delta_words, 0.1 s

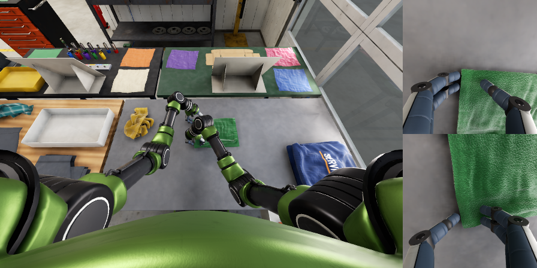R -31 814 365, 12 99 0, 99 -12 7, 36, tips 0 -27 145, 12 26 146, -12 26 147. L -43 815 537, 12 99 0, 99 -12 7, 36, tips 0 27 145, 12 -26 146, -12 -26 146. Base. Head 0 62. Camera 1639, 0 88 47, 100 0 0

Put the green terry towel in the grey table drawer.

R down 3 open 1t500500500i500500500m500501500 L down 2 open 1t500500500i500499500m500500500 B500500500 E501500
